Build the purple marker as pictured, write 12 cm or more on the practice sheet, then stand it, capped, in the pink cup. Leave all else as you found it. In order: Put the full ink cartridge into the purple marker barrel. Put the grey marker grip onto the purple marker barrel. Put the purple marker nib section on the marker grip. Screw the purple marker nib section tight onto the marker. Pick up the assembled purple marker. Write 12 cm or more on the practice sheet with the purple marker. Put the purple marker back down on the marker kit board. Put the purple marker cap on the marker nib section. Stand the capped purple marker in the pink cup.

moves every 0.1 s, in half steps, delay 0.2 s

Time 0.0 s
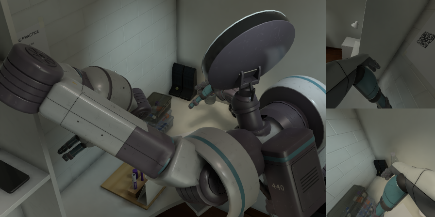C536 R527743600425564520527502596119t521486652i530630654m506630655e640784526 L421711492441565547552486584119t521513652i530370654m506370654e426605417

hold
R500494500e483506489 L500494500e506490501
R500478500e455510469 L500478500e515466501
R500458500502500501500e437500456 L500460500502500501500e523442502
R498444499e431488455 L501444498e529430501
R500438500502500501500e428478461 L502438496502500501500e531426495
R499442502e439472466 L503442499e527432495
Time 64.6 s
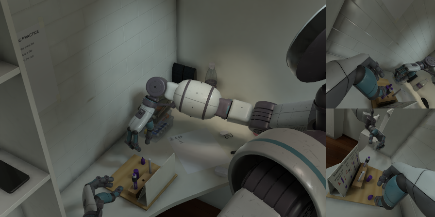C536 R468768547500600500425500433031t522530653i533582654m509582654e589724530 L449759483560531574577500437028t521466653i534418655m509418655e472719321

R500534500500500500500t500501500i501500500m501500500e499510493
Rt500502500
Ri500501500
hold
hold
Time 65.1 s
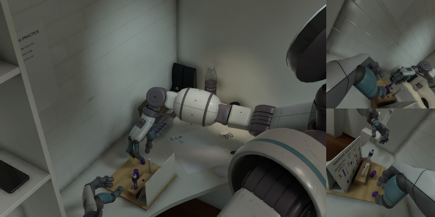C536 R468777547500600500426500433028t522533653i534582655m509582654e589725529 L449759483560531574577500437028t521466653i534418655m509418655e472719321

hold
hold
R500514500
R501528498
R501536498
R500532500
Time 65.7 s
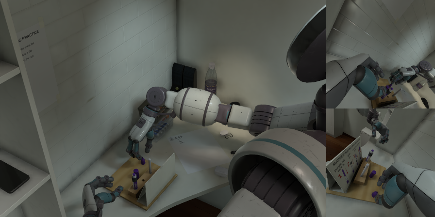C536 R468779547500600500426500433029t521533653i533582655m510582654e589726528 L449759483560531574577500437028t521466653i534418655m509418655e472719321

R500528500
R501526498
R501518498
R500506500
hold
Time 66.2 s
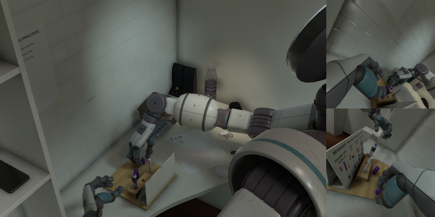C536 R468787547500600500426500433029t521533653i533582655m510582654e588727526 L449759483560531574577500437028t521466653i534418655m509418655e472719321

Rt500501500i500498500m500498500
Rt500505500i500495500m500495500
hold
Rt500504500i500495500m500495500
Rt500504500i500495500m500495500
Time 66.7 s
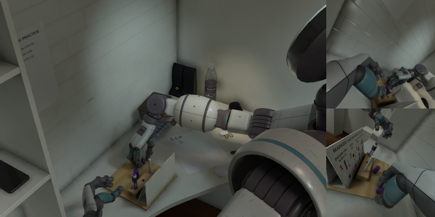C536 R468787547500600500426500433025t522535653i533581655m510581654e588727526 L449759483560531574577500437028t521466653i534418655m509418655e472719321

Rt500504500i500495500m500495500
Rt500504500i500495500m500495500
Rt500504500i500495500m500495500
Rt500499500i500494500m500495500
Rt500503499i500498499m499499499
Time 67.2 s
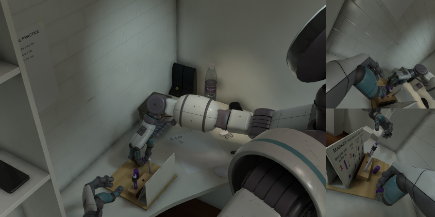C536 R468787547500600500426500433011t522541653i534572655m510572655e588727526 L449759483560531574577500437028t521466653i534418655m509418655e472719321

Rt501511497i499497498m499497498
Rt501519494i499495497m499495496
Rt501518494i498493497m499493496
Rt501516495i498491497m499492497
hold
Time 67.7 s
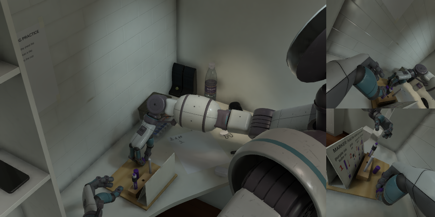C536 R468787547500600500426500433006t522544653i534571654m509571654e588727526 L449759483560531574577500437028t521466653i534418655m509418655e472719321

hold
R500472500
R500444500500498500500
R497428501500484500500
R499432497498466499500
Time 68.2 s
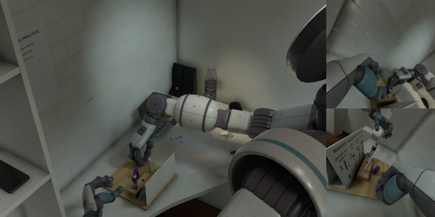C536 R468783547500600500426500433006t522544653i534571654m508570654e589726528 L449759483560531574577500437028t521466653i534418655m509418655e472719321

R498430499498450499500
R498428499500438500500
R498428499501432498500
R499432493499432497500e427414513
R495446478499432497500e435410515
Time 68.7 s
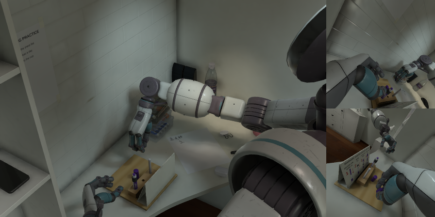C536 R468765547499600501457500410006t522544653i534571654m508570654e577712532 L449759483560531574577500437028t521466653i534418655m509418655e472719321

R493466459499432497500e438414508
R492486443499430497500e440434491
R490494433501430498500e442444483 L499502502
R488500425499432497500e443448475 L506514514500504500500
R488500423499432497500e442450472 L516528528500506500500
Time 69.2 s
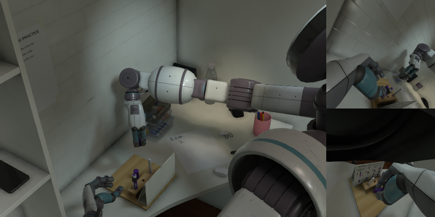C536 R467755538499600500518500402006t522544653i534571654m508570654e562693533 L449759483560531574577500437028t521466653i534418655m509418655e472719321

R489500426498432499500e441450467 L518534536500508500500
R489504426497432496500e443454461 L518536536498508499500
R488500428497432496500e441456456 L517534535500508500500
R489508426497434496500e447472454 L517540533500508500500
R489510435499442497500e458486458 L517534533500508500500
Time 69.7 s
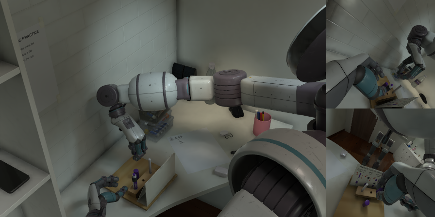C536 R464755520500600500567500426006t522544653i534571654m508570654e550683527 L452765490564531570574500432028t521466653i534418655m509418655e473726329

R492514447499454497500e468498460 L517530533499506502500
R498512472499474497500 L512522521498504499500
R500504491t500515495
hold
R500502500500500500500
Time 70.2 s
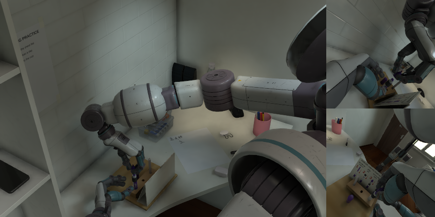C536 R462758506503600499593497464006t522544653i534571654m508570654e541680517 L457774497569531566569499428028t521466653i534418655m509418655e475733339

hold
hold
hold
hold
R501504498
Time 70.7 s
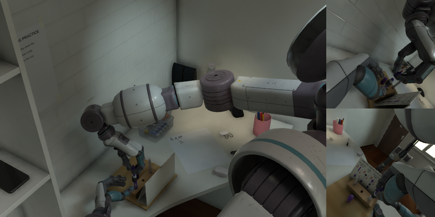C536 R462758506503600499593497464006t521544652i533571654m508570654e540680517 L457774497569531566569499428028t521466653i534418655m509418655e475733339

R501508498498500499500
R501510498
R498508499
hold
R500502500
hold
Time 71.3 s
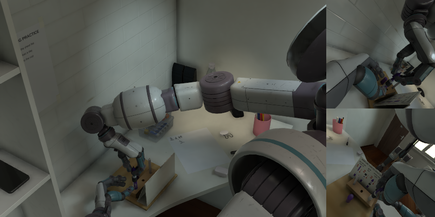C536 R462760505503600498593496464006t521544652i533571654m508570654e540681515 L457774497569531566569499428028t521466653i534418655m509418655e475733339

hold
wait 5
R500506500 L507508508501500503500
R502512501 L514516516
R502516501 L517520519
R500512500 L515516520
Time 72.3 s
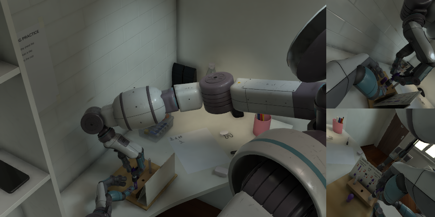C536 R463761505503600499593496464006t521544652i533571654m508570654e540682515 L458776499569531566569500428028t521466653i534418655m509418655e476735340

R498510499 L515514519
R501512498 L515512514
L515510514
R500508500 L514510516
L508506511
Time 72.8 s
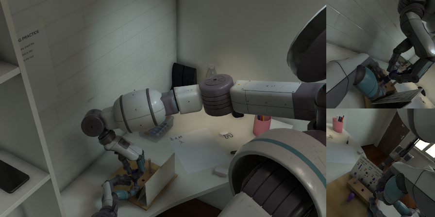C536 R463764505503600499593496464005t521544652i534570654m508570654e540683514 L463779503569531566569500428028t521466653i534418655m509418655e478738344

hold
hold
hold
Ri498490496 Lt500497500i500504500m501504500
Lt500496500i500505500m501505500
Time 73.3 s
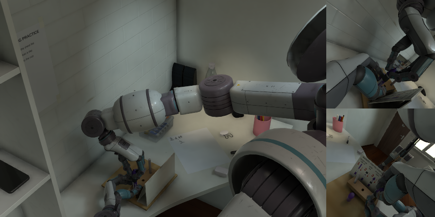C536 R463764505503600498593496464005t521544652i534570654m508570654e540683514 L464780504568531566569500428028t521466653i534418655m509418655e478738345

Lt500496500i500505500m500505500
Lt500496500i500506500m500506500
Lt500496500i500506500m500506500
Li500506500m500506500
Lt500496500m500500499
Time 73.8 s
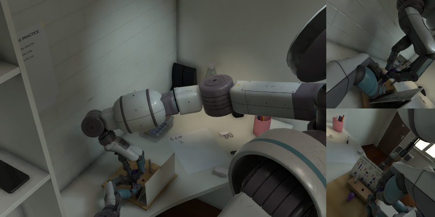C536 R463764505503600498593496464005t521544652i534570654m508570654e540683514 L464780504568531566569500428015t522461653i534426655m509425655e478738345

Lt500495499i499503499m499504498
Lt501488496i499506497m499507496
Lt501483494i498509496m499510496
hold
Li498509497
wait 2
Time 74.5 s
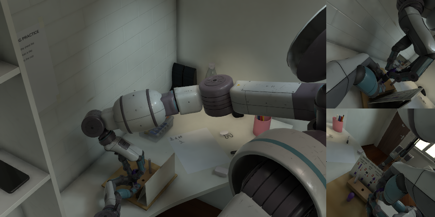C536 R463764505503600498593496464005t521544652i533570654m508570654e540683514 L464780505568531566569501428011t522459653i534428654m509427654e478738345

R502504501500544500500
R501504503500586500500e543522545
R505504507500606500500
R504504506500608500500
R505504504497610501500e604538584
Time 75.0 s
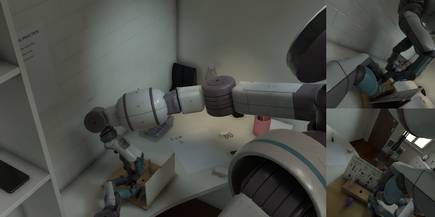C536 R462764505502600498573497431005t520544652i533570654m508570654e547687522 L464780504568531566569501428010t521458652i533428654m509427654e478738345

R504504502497610501500
R504504502497608501500
R504504500499606502500t503515496i498491497m501493497e623528571
R504502500498600504500
R504502500498590504500
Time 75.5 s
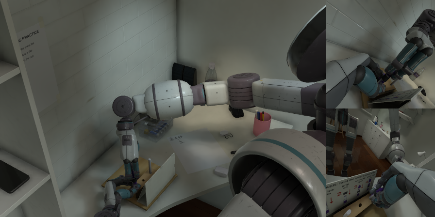C536 R463764505500600498484498401005t520544652i533570654m508570654e575695541 L464780504568531566569500428010t521458652i533428654m509427654e478738345

R503502499496580503500e577496538
R501504498499572502500
R501504498499566502500e549500517
R504504497499564502500
R504504497499564502500 L500500500
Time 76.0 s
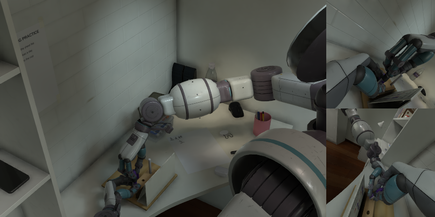C536 R463764505498600499421498439006t521544653i534570654m509570654e593694550 L464780504568532566569501428010t521458652i533428655m509427654e478738345

R502504496499564502500
R502504496499564502500
R501504498502570501500
R499504497502578501500
R499504497502586501500
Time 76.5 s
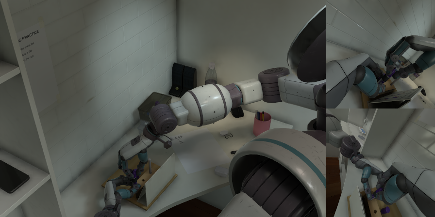C536 R464764505497600499400497492006t521544653i534570654m509570654e598701549 L464780504569532566569500428010t521458652i533428654m509427654e478738345

R499504497502596501500
R497504496503606499500e437564432
R497504496503610499500
R496504498503608499500e410548414
R496504498504608497500
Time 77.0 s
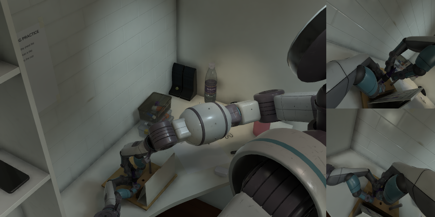C536 R463764505497600501421497562006t521543653i534570654m509570654e591715538 L464780504568532566569500428010t521458652i533428655m509427654e478738345

R497504496504600497500e410530410
R500504496504562497500
Rt501512496i498493497m500496498
R502504501503504499500t500503499i499498499m500499499
Rt500499500i500501500m500501500
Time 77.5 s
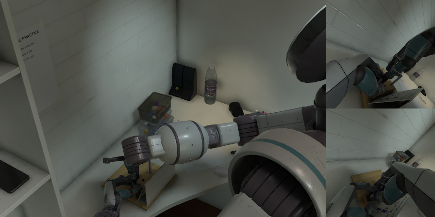C536 R463764504500600503495497600006t521543653i534570654m509570654e571724518 L464780504569531566569500428010t521458652i533428655m509427655e478738345

R500504500
Rt500499500i500501500m500501500
Ri500501500
Rt500497500i500504500m500504500
Rt500493500i500509500m500510501
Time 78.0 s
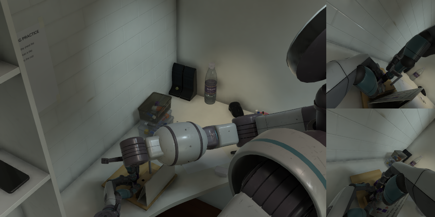C536 R463764504500600503495496600010t521541653i534571654m509571653e571724517 L464780504568531566569501428010t521458652i533428655m509427655e478738345

Ri500510500m500511501
Rt500497500i500506500m500506501
Ri500501500m500501500
hold
R500500500
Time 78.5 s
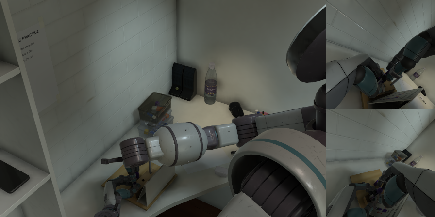C536 R463764504500600504495496600026t521535653i534581654m509581654e571724517 L464780504568531566569500428010t521458652i533428655m509427655e478738345

R500498500t500501500
R500498500500490500500
R501498503500452500500
R503500504500416500500e571470579
R505498504500396500500
R504498502497392501500e590452590
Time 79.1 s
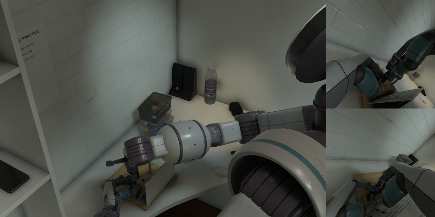C536 R463764504500600504473496596024t521536653i534580654m509581654e574723521 L463780504569531566569500428010t521458652i533428655m509427655e478738345

R504500502497392501500
R502498501496394503500e574442572
R501498503495400502500
R500496504495408502500
R499498502495418502500
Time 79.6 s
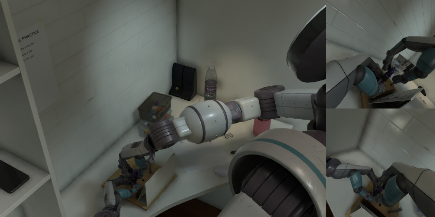C536 R463764505498600503403497525024t521536653i534580654m509581654e596707545 L464780504568531566569501428010t521458652i533428655m509427655e478738345

R499498502496428500500
R499498502497434501500e487444523
R498498504497436501500e476444517
R498498504497436501500
R498498504496438498500
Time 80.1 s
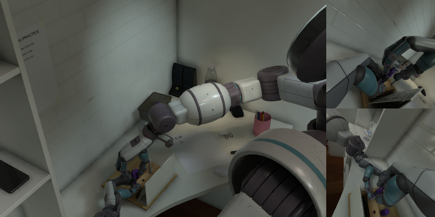C536 R464764505497600500406497466024t521536653i534580654m509581654e597696551 L464780504568531566569500428010t521458652i533428655m509427655e478738345

R497500501496438498500
R496498500498434499500e451500478
R498500499498428499500
R497498501498422499500e424496463
R499502497498410499500
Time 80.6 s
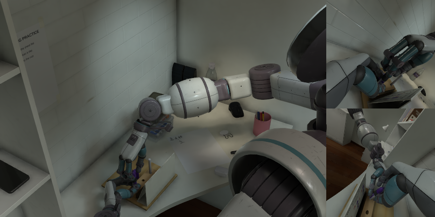C536 R463763506497600498446497416024t521536653i534580654m509581654e585692548 L464780504568532566569501428010t521458652i533428655m509427655e478738345

R496498498501398498500
R495500497501392498500e373474423
R495500497501392498500
R496496498502392496500
R497498496504392497500e396464412
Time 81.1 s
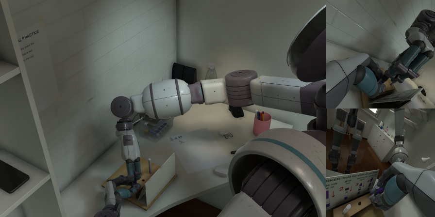C536 R463764506499600496523496403024t521536653i534580654m509581654e564690536 L464780505568531566569500428010t521458652i533428655m509427655e478738345

R497496496504392497500
R499498497504398497500t500502500i500499500m500499500
R499498497504434497500t500505500i500496500m500495500
Rt500505500
Rt500505500i500496500m500495500
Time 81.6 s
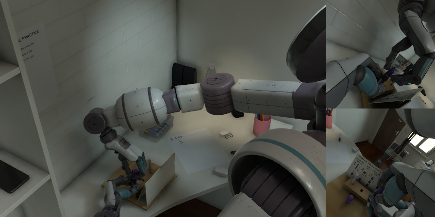C536 R463764505503600497591496460023t521537653i534580654m509580654e541683516 L464780504569531566569500428010t521458652i533428655m509427655e478738345

Rt500505500i500496500m500495500
Rt500499500i500496500m500495500
Ri500496500m500495500
Ri500496500m500501500
Ri500496500
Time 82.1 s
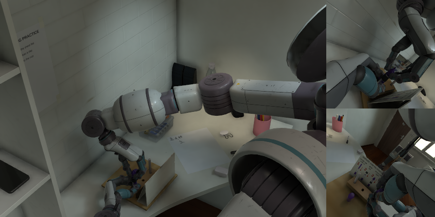C536 R463764505503600498593496464012t521539654i534573654m509572655e539682514 L464780504568531566569501428010t521458652i533428654m509427655e478738345

Ri500495500
Ri500495500
Ri500495500
Rt500507498i499499499m499497499
Rt501511497i499498498m499495498
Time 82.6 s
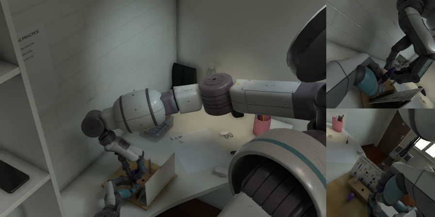C536 R463764505503600499593496464011t521539654i534567655m510574655e539682514 L464780504568531566569500428010t521458652i533428654m509427655e478738345

Rt501510498
Rt501509498i499497499
Rt501510497i499496498m500495498
Rt501511497i499495498m500494498
hold
R500500500500506500500
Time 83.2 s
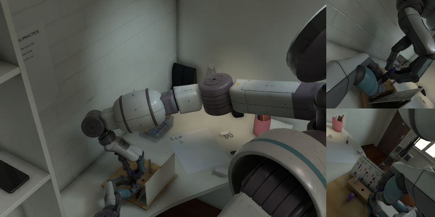C536 R463764505503600499593496464006t522543653i533567654m509573654e539682514 L464780504568531566569501428010t521458652i533428654m509427655e478738345

R502500501500542500500
R504500500500582500500
R505502503500604500500t500511497m499493497e570532567
R505500503499608502500t501513496i499495499
R504500500497608501500t501515495i498494498m499492496e606536585
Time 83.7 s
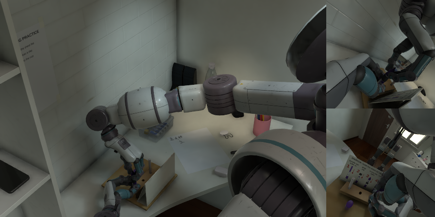C536 R463764505503600498565497424006t521543653i534566654m509573654e547686522 L464780504568531566569501428010t521458652i533429654m509427655e478738345

R504500497497608501500t501516495m500491496
R503500499497610501500i499494498e624532578
R503500499498608504500i499494498
R503500499498598504500e612514559
R502500496498588504500
